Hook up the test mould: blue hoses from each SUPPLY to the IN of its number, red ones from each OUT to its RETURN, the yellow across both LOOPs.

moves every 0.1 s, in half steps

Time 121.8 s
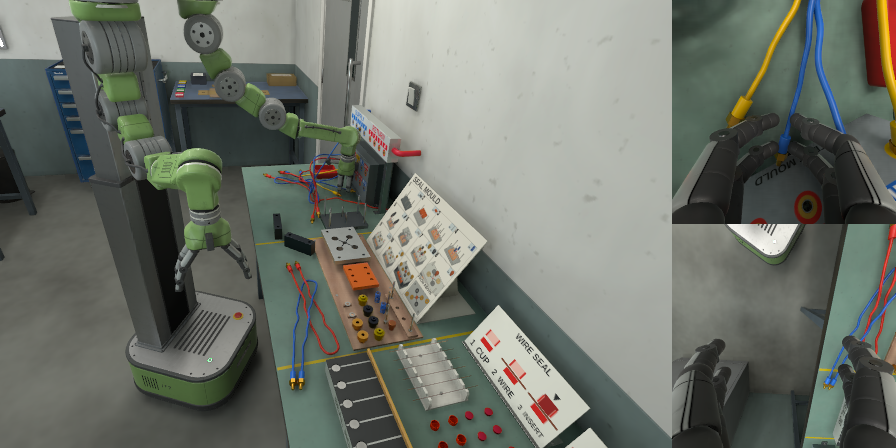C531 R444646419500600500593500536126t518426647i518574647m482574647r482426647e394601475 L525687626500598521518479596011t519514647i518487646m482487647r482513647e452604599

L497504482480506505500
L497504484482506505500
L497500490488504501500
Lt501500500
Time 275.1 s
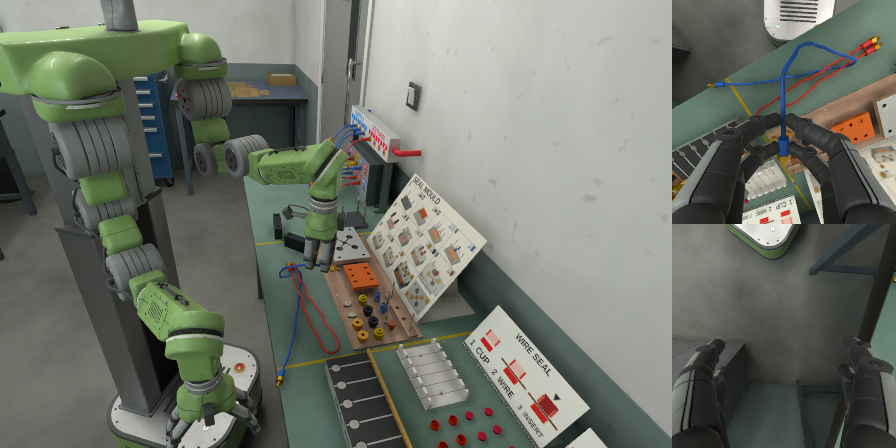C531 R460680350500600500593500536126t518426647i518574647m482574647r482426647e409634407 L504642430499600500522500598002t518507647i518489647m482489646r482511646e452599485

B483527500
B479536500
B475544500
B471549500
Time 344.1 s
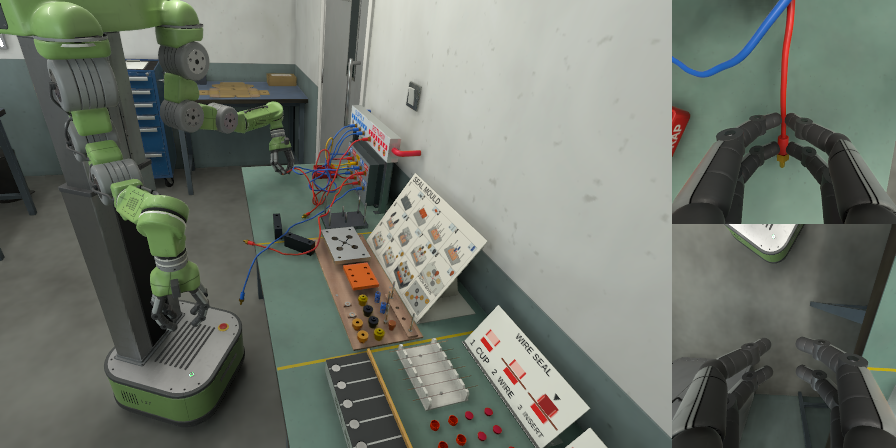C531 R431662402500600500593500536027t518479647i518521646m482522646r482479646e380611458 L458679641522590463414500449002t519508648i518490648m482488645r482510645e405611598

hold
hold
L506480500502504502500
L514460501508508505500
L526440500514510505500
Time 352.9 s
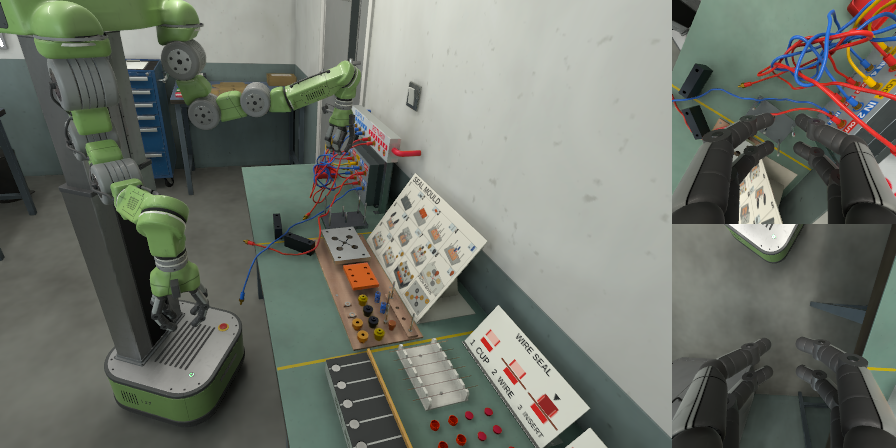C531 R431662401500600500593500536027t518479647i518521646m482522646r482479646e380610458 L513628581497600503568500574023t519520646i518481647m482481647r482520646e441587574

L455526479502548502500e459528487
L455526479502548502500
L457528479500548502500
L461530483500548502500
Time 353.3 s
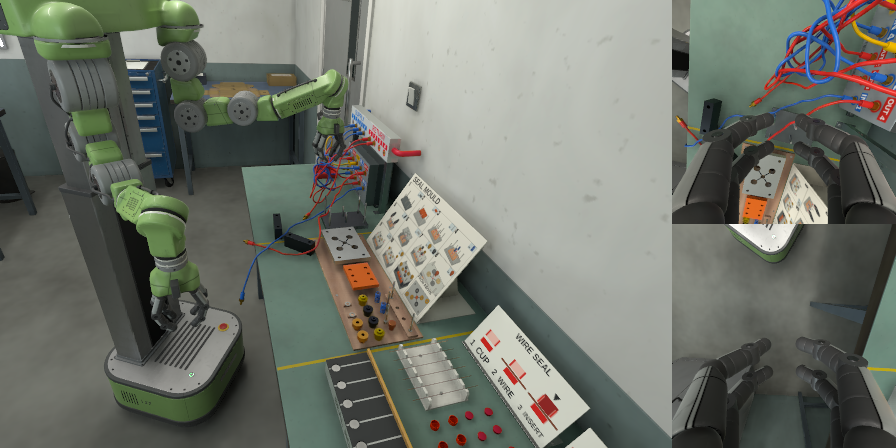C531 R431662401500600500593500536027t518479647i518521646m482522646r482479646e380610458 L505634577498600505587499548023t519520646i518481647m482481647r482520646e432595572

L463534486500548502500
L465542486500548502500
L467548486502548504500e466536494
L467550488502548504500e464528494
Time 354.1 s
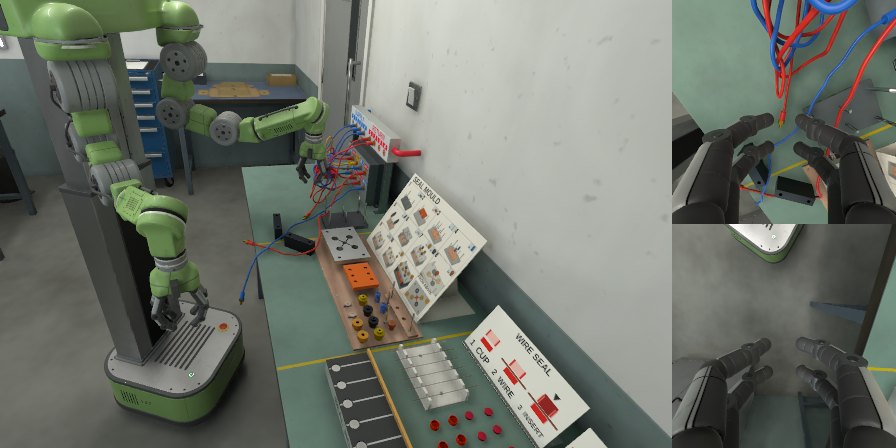C531 R431662401500600500593500536027t518479647i518521646m482522646r482479646e380611458 L491655571499600509596504472023t519520646i518481647m482481647r482520646e417612569

L488574495500522500500
L494586498500514500500
L498586498500512500500
L500566500500508498500
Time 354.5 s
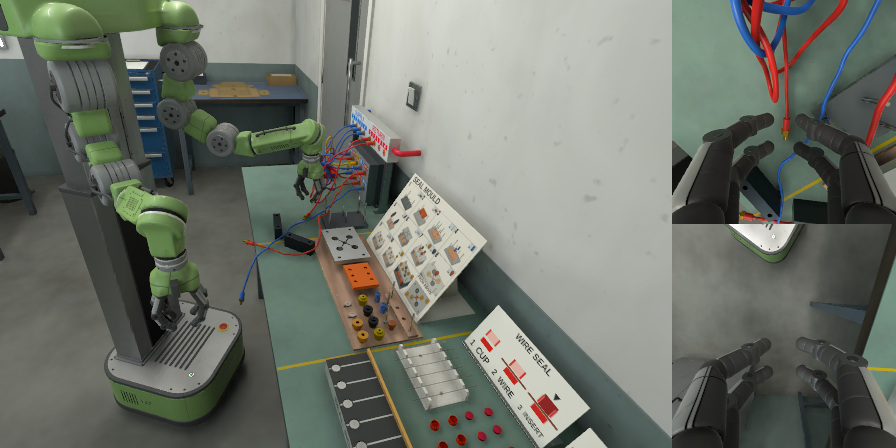C531 R431662401500600500593500536027t518479647i518521646m482522646r482479646e380611458 L490674570499600509591505459023t519520646i518481647m482481647r482520646e414622569

L500542500500504498500
L498520500
hold
hold
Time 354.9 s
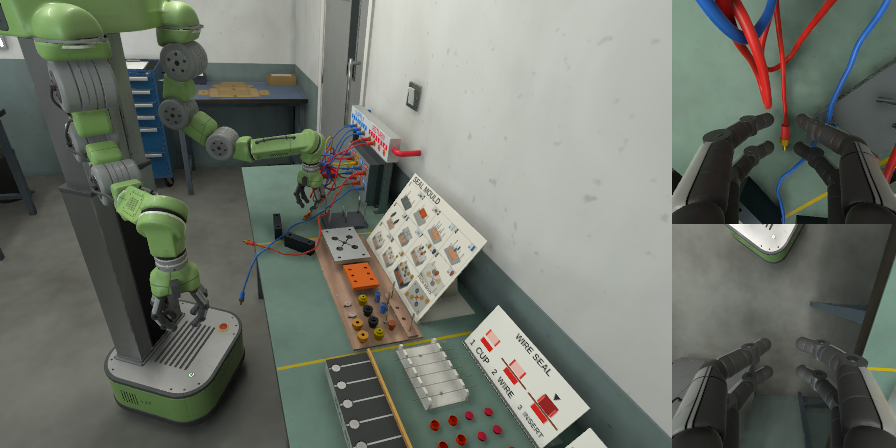C531 R431662401500600500593500536027t518479647i518521646m482522646r482479646e380611458 L490680570500600509590504458023t519520646i518481647m482481647r482520646e413625569

hold
L500498502
hold
L498506502498500500500t500498499i500502499m500503499r500498499
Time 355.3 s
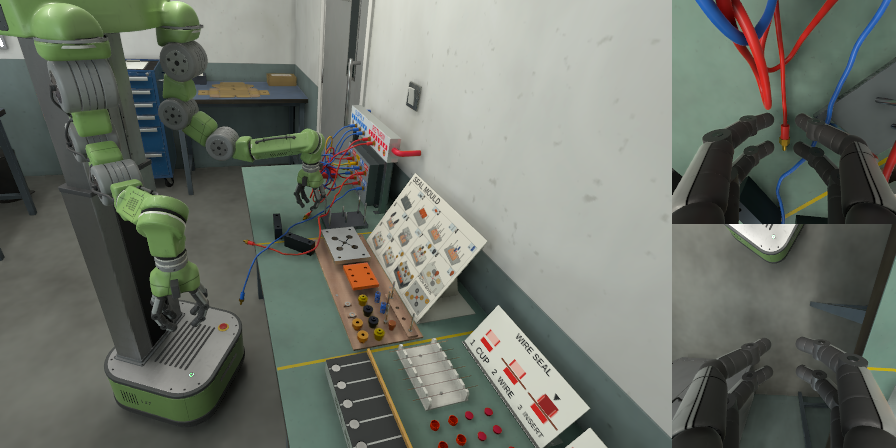C531 R431662401500600500593500536027t518479647i518521646m482522646r482479646e380611458 L490680570500600509590504458023t519520646i518481647m482481647r482520646e413625569

L498520502494500502500t500494498i500508497m500509497r500492497
L498530502492500501500t500499499i500502499m500503499r500498499
L498534500494500502500t500495499i500508498m500508498r500492498
L498532500t500502502i500497502m500496502r500503502
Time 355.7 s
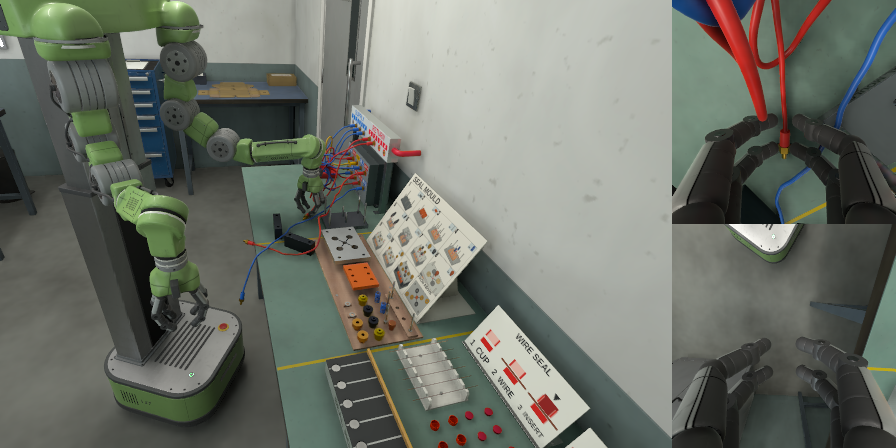C531 R431662401500600500593500536027t518479647i518521646m482522646r482479646e380611458 L490687570498600505590503457013t519515645i518487645m482488645r482514645e414626570

L498528502t500499500i500502500m500503499r500498500
L498518502t500503501i500495502m500495502r500504502
L498506500i500497501
Lm500496501r500504502
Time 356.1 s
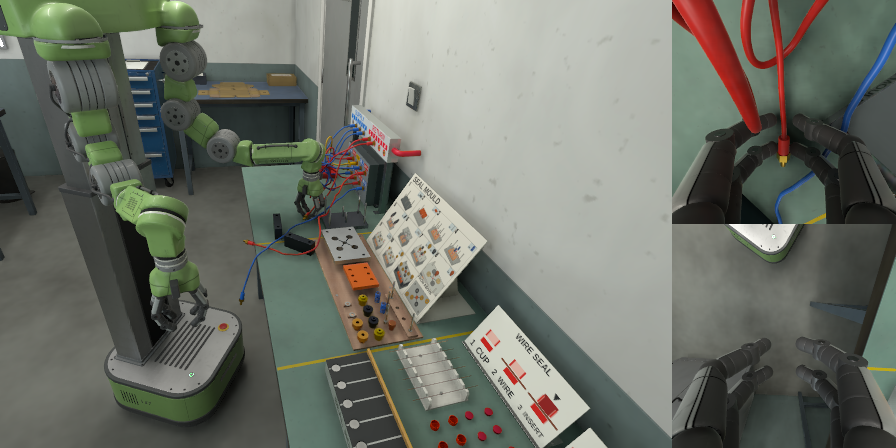C531 R431662401500600500593500536027t518479647i518521646m482522646r482479646e380611458 L490689570499600504590503457018t519517646i518483646m482486646r482514645e414627570

Lm500495501r500505502
hold
Lt500496501i500505500m500503501r500499502
Lm500503501
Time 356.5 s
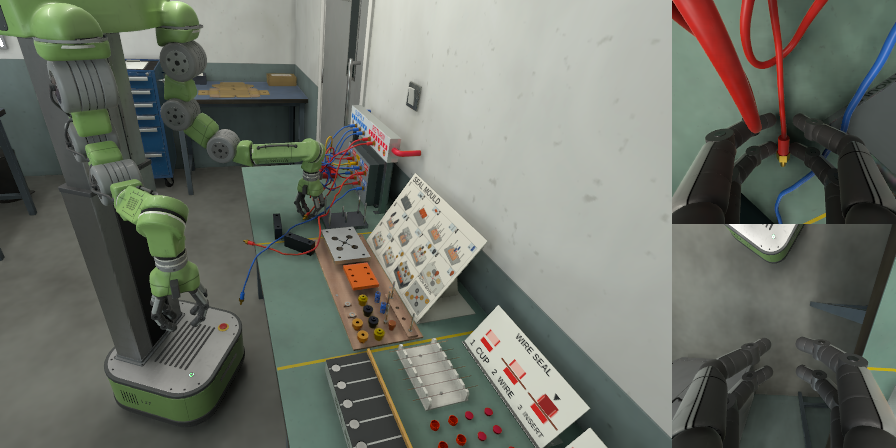C531 R431662401500600500593500536027t518479647i518521646m482522646r482479646e380611458 L490689570499600504590503457015t519516647i518484647m482484646r482514646e414627570

Lt500496500r500498501
Lt500494500i500505500m500505500r500496501
Lt500494500i500505500m500506500r500501500
Li500505500m500503500
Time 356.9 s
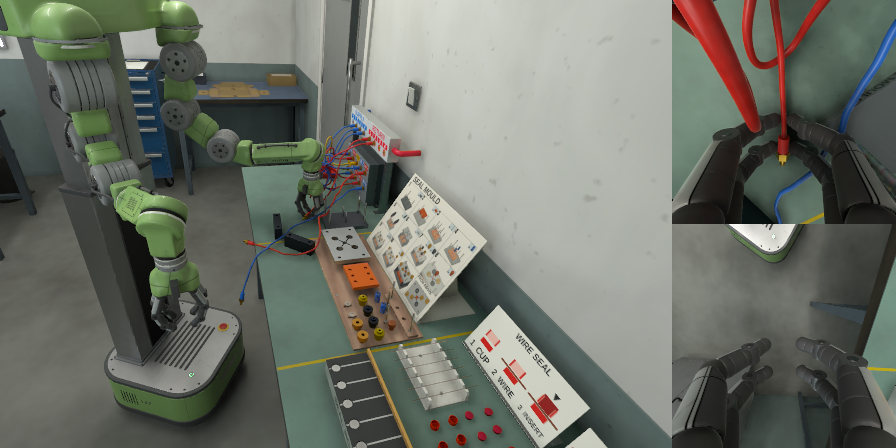C531 R431662401500600500593500536027t518479647i518521646m482522646r482479646e380611458 L490689570499600504590503457005t519510647i518489647m482486647r482514647e414627570

Lt500494500i500505500m500501499r500501500
Lt500493499i500507499
Lt500493499i500507499
Lt500492497i500511496m500509497r500493498
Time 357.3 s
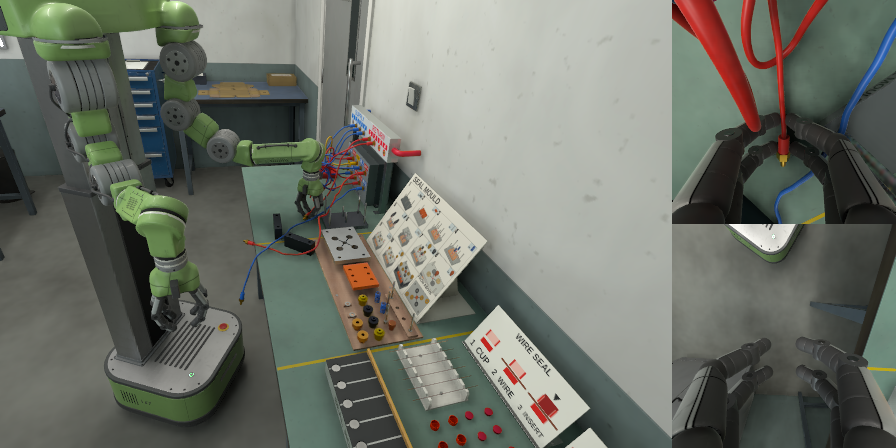C531 R431662401500600500593500536027t518479647i518521646m482522646r482479646e380611458 L490689570499600505590503457003t518508648i518489648m482486647r482514646e414627570

L496508502t500482490i500526486m500525489r500478490
Lt500472483i500539475m500537479r500465480
L496500502t500470481i500542471m500538476r500462476
L496486504m500537476
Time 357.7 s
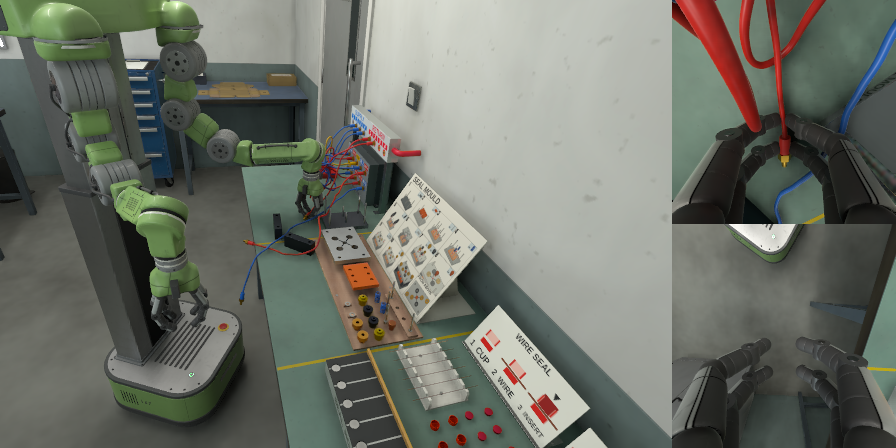C531 R431662401500600500593500536027t518479647i518521646m482522646r482479646e380611458 L490689570499600505590503457002t518507647i518490648m482490646r482513646e414627570

L498472504
L498468502
L498478502
L498490502
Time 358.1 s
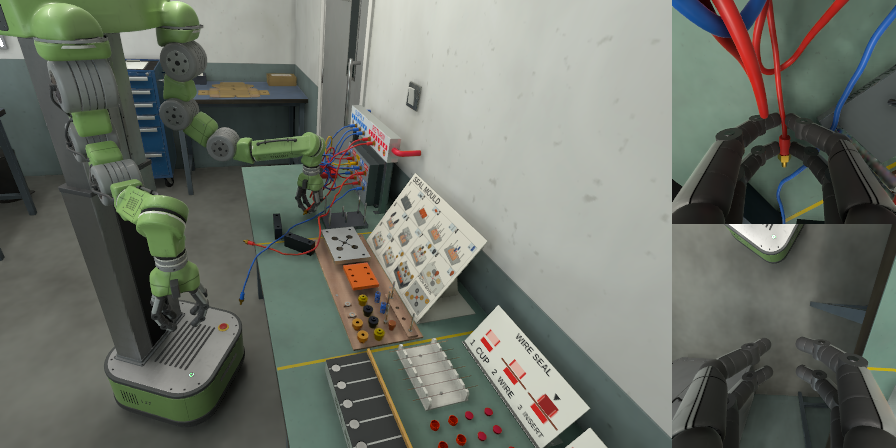C531 R431662401500600500593500536027t518479647i518521646m482522646r482479646e380611458 L490684570499600505590503457002t518507647i518490648m482490646r482513646e414626570

L500496502
hold
hold
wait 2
L500500502
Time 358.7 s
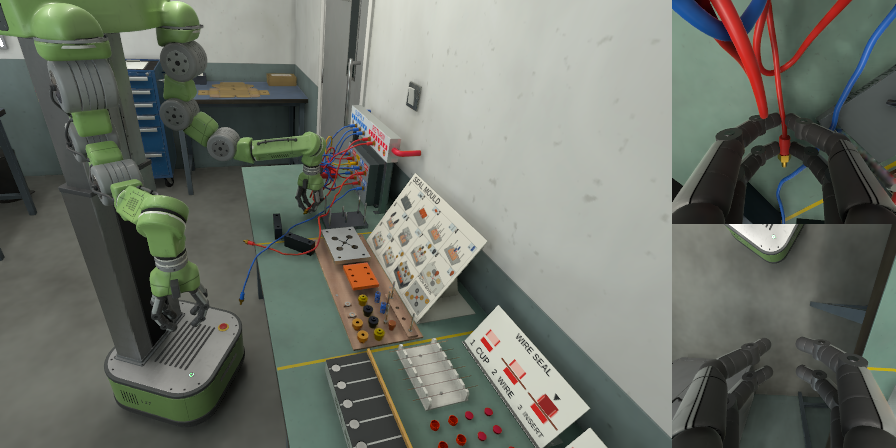C531 R431662401500600500593500536027t518479647i518521646m482522646r482479646e380611458 L490683571498600505590503457002t518507647i518490648m482490646r482513646e414625570

hold
hold
hold
L498480502498500498500
L498456504498498498500
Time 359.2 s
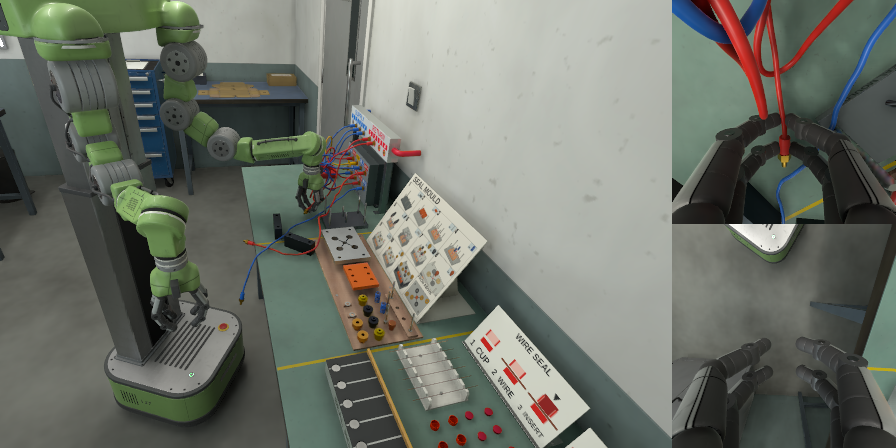C531 R431662401500600500593500536027t518479647i518521646m482522646r482479646e380611458 L490682571499600504590502457002t518507647i518490648m482490646r482513646e414625570

L498434506498494498500
L500420506498494498500
L502414506498494498500
L505418508498492500500
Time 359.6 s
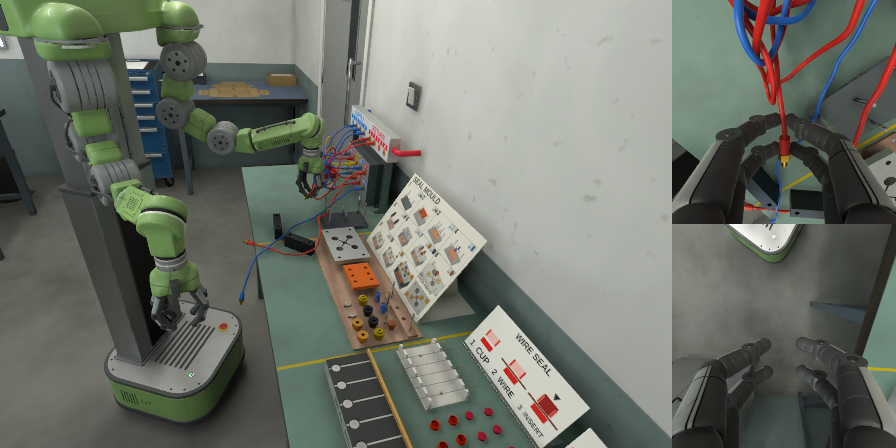C531 R431662401500600500593500536027t518479647i518521646m482522646r482479646e380611458 L490666572501600503592500461002t518507647i518490648m482490646r482513646e414619571

L511432511498480500500
L515448513498468500500
L519458515500460502500
L523462517500454502500
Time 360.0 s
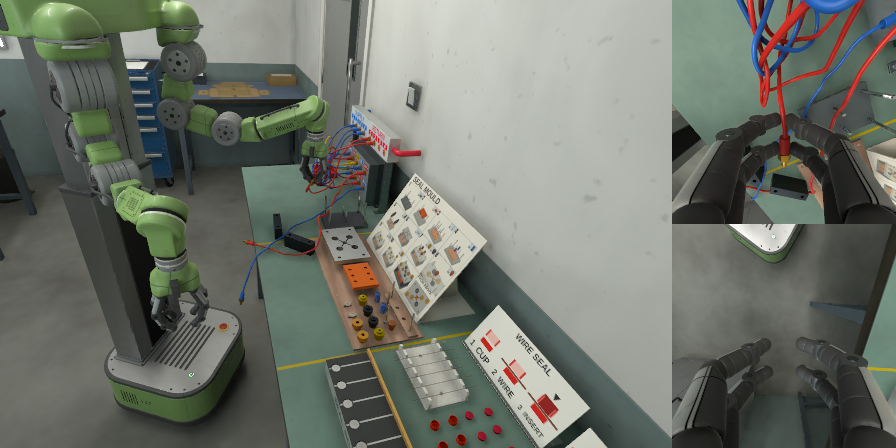C531 R431662401500600500593500536027t518479647i518521646m482522646r482479646e380611458 L493655574501600501598499478002t518507647i518490648m482490646r482513646e419611572

L523464517500454500500
L525464518500454498500
L525464518500454500500
L525464518500454500500
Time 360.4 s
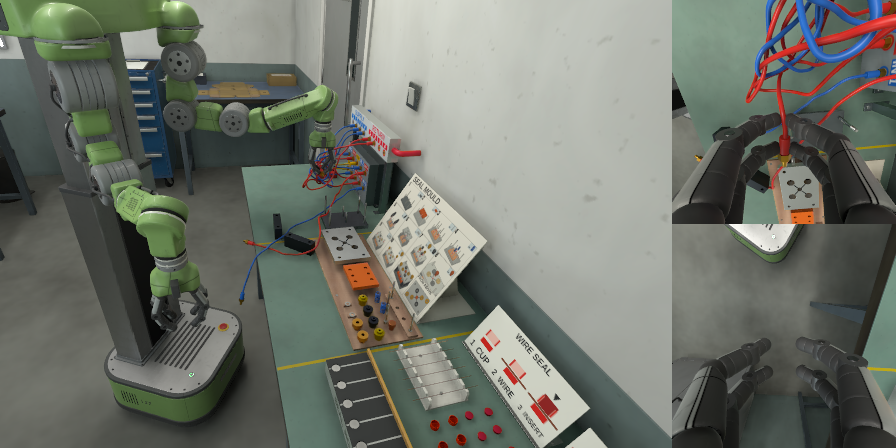C531 R431662401500600500593500536027t518479647i518521646m482522646r482479646e380611458 L499647578500600501599500514001t518507647i518490648m482490646r482513646e425603573

L527466518502454500500
L527466518502454500500
L527470518500454498500
L525472516500454498500
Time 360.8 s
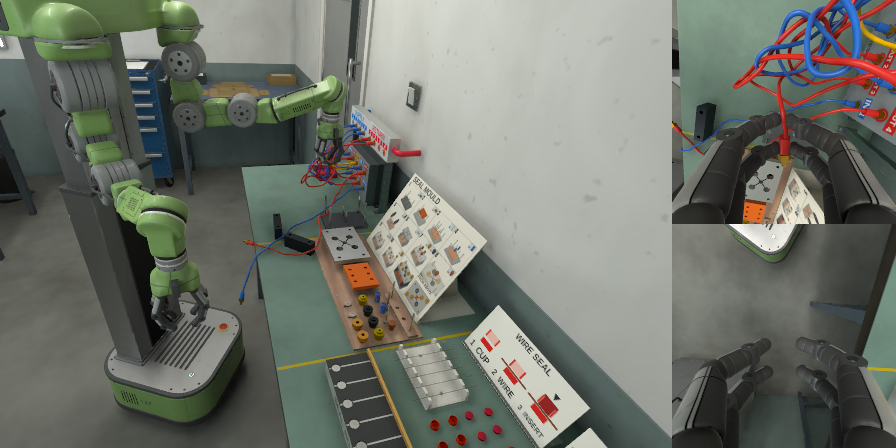C531 R431662401500600500593500536027t518479647i518521646m482522646r482479646e380611458 L506639582499600501586500552001t518507647i518490648m482490646r482513646e432595575

L525472516500454500500
L527474516500454500500e532472508
L527474516500454500500e534476508
L527474514502454498500
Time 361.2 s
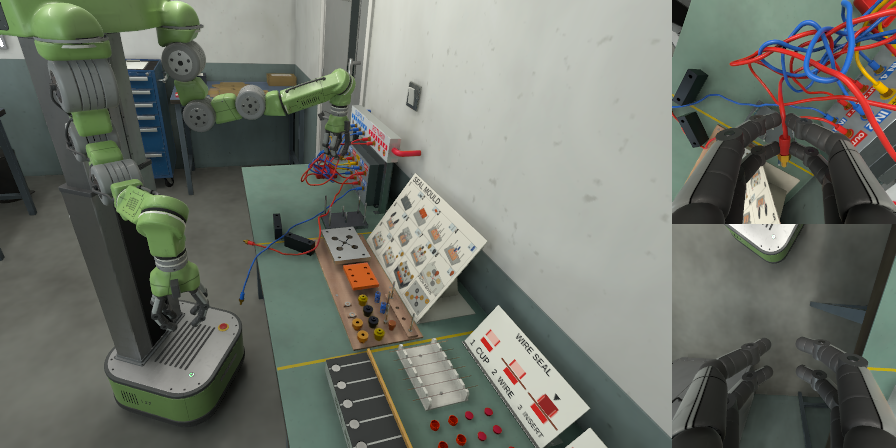C531 R431662402500600500593500536027t518479647i518521646m482522646r482479646e380610458 L513634585498600500562501578001t518507647i518490648m482490646r482513646e439589577

L527474514502454498500
L527476512500454500500
Re502498498 L527478512500454500500e536480508
L531480512500454498500e536488508
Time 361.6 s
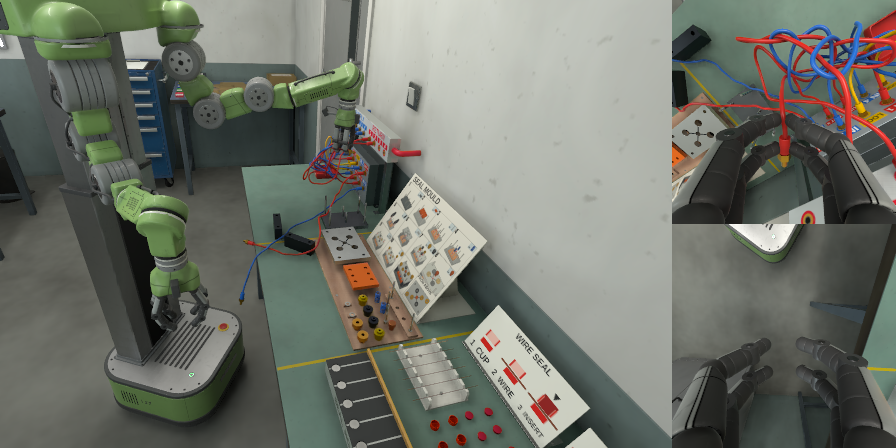C531 R431662402500600500593500536027t518479647i518521646m482522646r482479646e380610458 L519629588498600500531500595001t518507647i518490648m482490646r482513646e445583578

Re502498498 L539482513500454498500e542486509
L545484513500454498500
L549488511500454496500
L548492509500456496500
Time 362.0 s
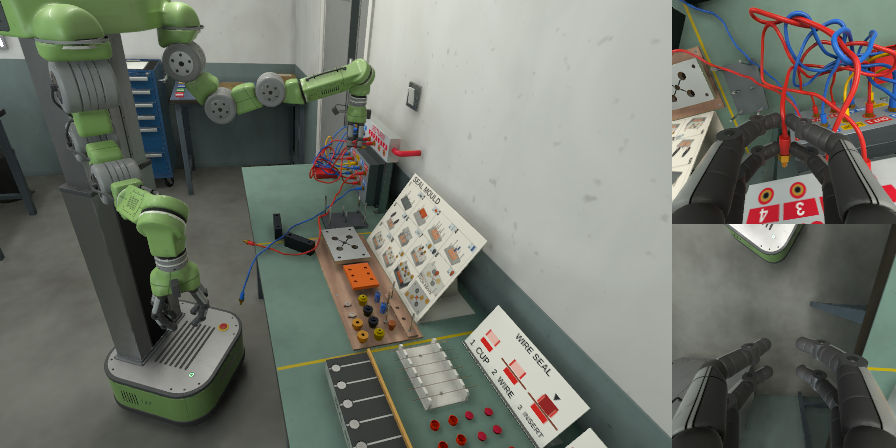C531 R431662402500600500593500536027t518479647i518521646m482522646r482479646e380610458 L530627591499600500496500600001t518507647i518490648m482490646r482513646e455578580

L540494507500462496500
L532492504500470496500
L516494503500482498500
L502496500
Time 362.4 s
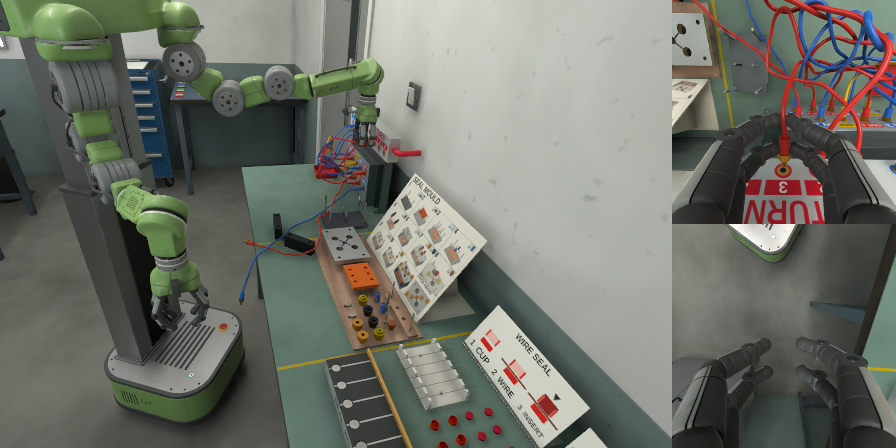C531 R431662402500600500593500536027t518479647i518521646m482522646r482479646e380610458 L537626592500600500473500596001t518507647i518490648m482490646r482513646e460573581

hold
hold
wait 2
L496496498
hold
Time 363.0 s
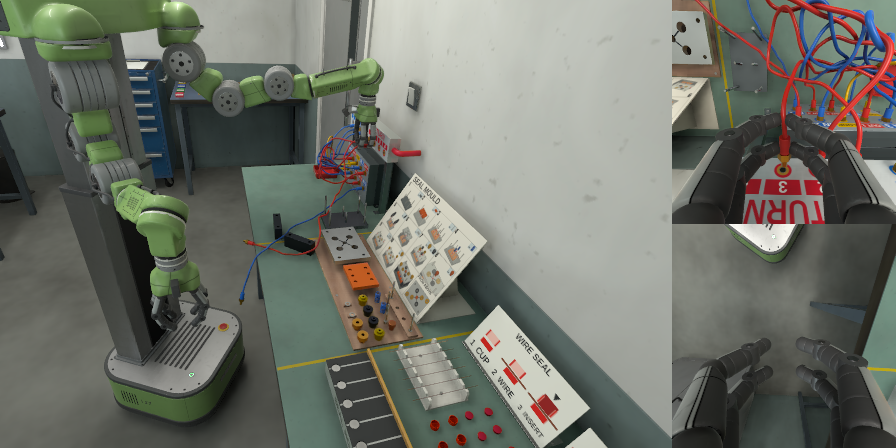C531 R431662402500600500593500536027t518479647i518521646m482522646r482479646e380610458 L537626592501600500473500596001t518507647i518490648m482490646r482513646e460573581

hold
hold
L510504501
L522510503
L522510505
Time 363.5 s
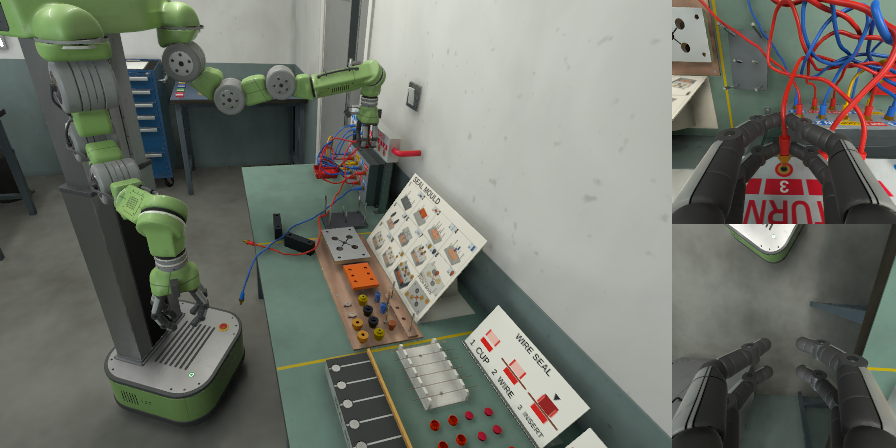C531 R431662402500600500593500536027t518479647i518521646m482522646r482479646e380610458 L539627592501600500473500596001t518507647i518490648m482490646r482513646e463573582

L518508505
L514500505
L510494505
L512494505
